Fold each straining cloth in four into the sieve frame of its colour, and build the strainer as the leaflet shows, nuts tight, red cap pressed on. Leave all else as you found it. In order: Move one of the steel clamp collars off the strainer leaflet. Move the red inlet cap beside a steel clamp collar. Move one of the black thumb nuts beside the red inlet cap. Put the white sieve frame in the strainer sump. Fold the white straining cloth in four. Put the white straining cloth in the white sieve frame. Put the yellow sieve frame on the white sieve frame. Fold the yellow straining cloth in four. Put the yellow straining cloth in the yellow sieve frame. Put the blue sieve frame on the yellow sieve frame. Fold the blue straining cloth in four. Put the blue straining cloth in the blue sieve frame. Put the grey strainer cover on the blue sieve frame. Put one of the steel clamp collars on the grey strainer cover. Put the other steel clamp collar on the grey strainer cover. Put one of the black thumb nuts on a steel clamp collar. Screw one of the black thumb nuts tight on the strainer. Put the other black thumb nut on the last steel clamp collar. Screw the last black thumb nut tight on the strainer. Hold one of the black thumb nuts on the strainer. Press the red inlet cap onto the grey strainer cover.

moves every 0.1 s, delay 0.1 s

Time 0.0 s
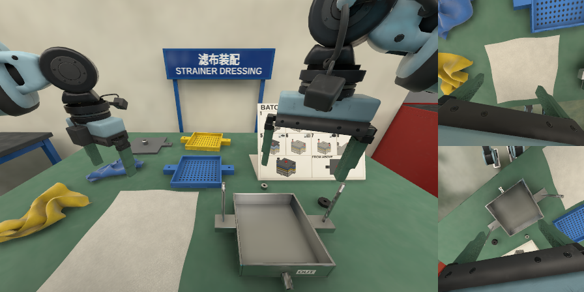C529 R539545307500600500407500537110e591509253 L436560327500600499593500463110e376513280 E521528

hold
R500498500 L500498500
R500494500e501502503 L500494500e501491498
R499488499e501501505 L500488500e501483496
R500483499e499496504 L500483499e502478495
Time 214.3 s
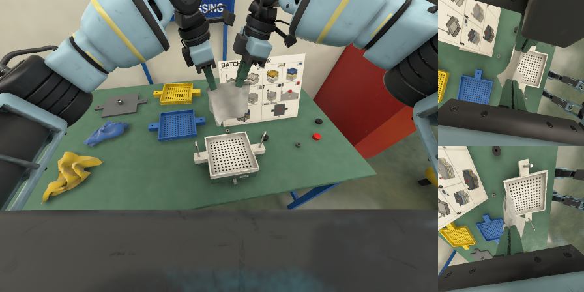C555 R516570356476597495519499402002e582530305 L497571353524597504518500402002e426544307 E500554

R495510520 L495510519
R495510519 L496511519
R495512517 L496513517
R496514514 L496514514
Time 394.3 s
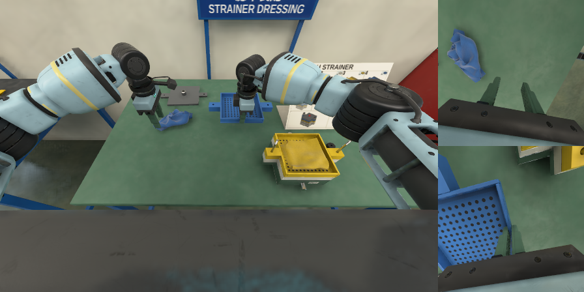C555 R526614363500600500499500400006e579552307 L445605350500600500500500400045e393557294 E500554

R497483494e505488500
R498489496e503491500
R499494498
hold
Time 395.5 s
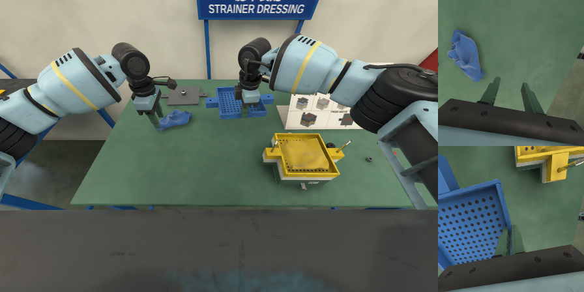C555 R527604359500600500515500401006e584546306 L445605350500600500500500400045e393557294 E500554

R508484494501484500500
R508484494501484500500
R508485494501484500500
R508485495501484500500
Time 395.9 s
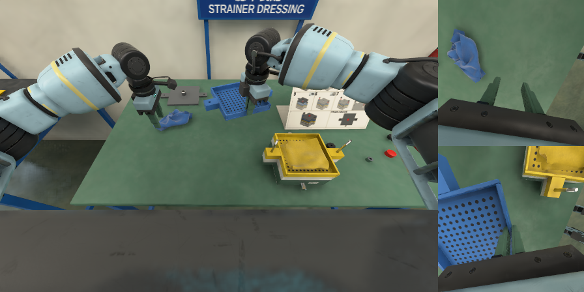C555 R531598356500600500539500408006e589543305 L445605350500600500500500400045e393557294 E500554

R508486495501484500500
R509486495501484501500
R509488495501484501500
R509490496501484500500
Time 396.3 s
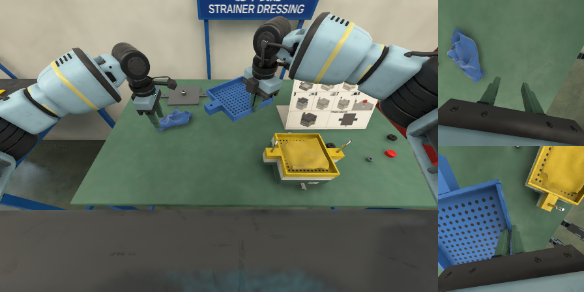C555 R535592354499600500560501420006e594541303 L445605350500600500500500400045e393557294 E500554

R510493497501484500500
R511494498501484501500
R511496498501484501500
R511497498500484500500
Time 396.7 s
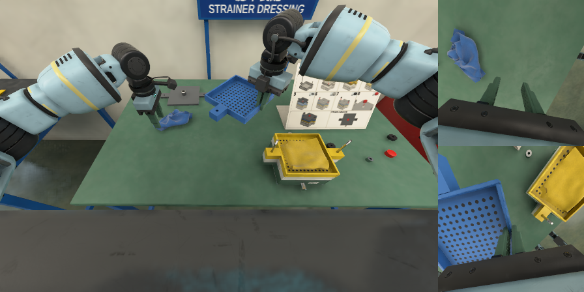C555 R539589353499600501578501438006e598540301 L445605350500600500500500400045e393557294 E500554

R512497498500484500500
R511497498501484501500
R512497498501484501500
R512498499500484501500
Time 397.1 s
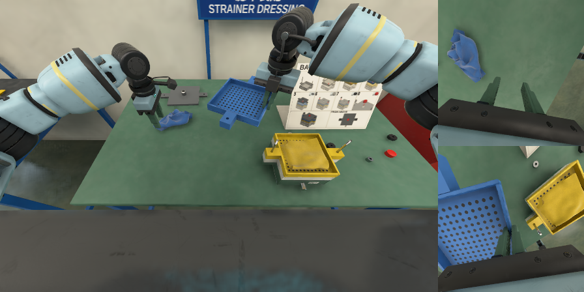C555 R544589352500600500590500457006e601540300 L445605350500600500500500400045e393557294 E500554

R511498499500484501500
R511497498500485501500
R511497498501484501500
R512497498501484501500
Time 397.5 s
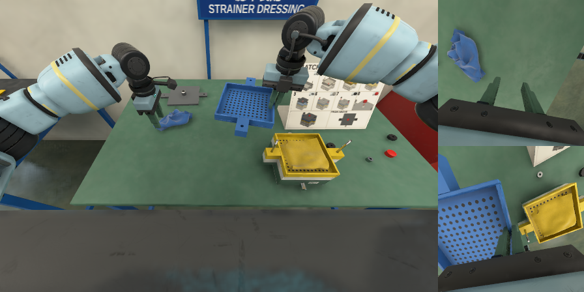C555 R549588351499600500598501480006e604540298 L445605350500600500500500400045e393557294 E500554

R512497498500484501500
R512497498500484501500
R511498498500484501500
R511498499500484501500e507496496
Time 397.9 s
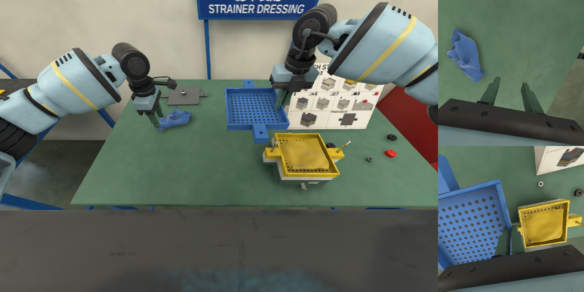C555 R555587350499600500600501509006e609541295 L445605350500600500500500400045e393557294 E500554

R511497499500484501500
R511497499500484501500
R512498499500485501500
R512499499500485501500
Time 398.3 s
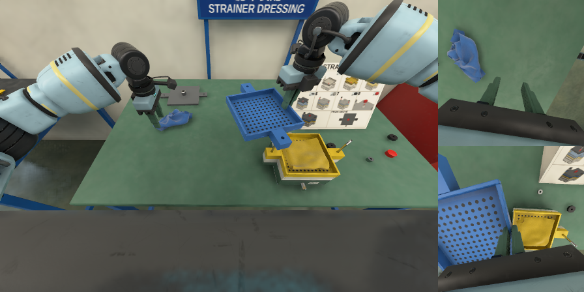C555 R560586349499600500594501533006e612540293 L445605350500600500500500400045e393557294 E500554

R511499499500484501500
R511500500499484500500
R510501500499484500500
R511501500500484501500
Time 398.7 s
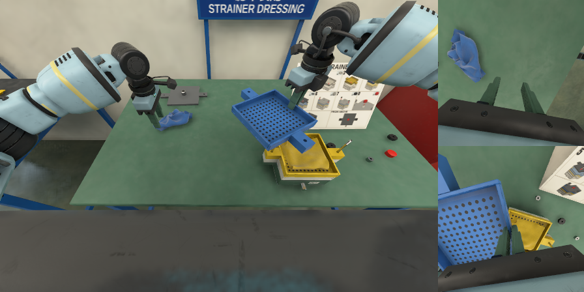C555 R565587349500600499583501555006e615540291 L445605350500600500500500400045e393557294 E500554

R511500500500484501500
R511500500499484501500
R511501500499484501500
R511501499499484501500
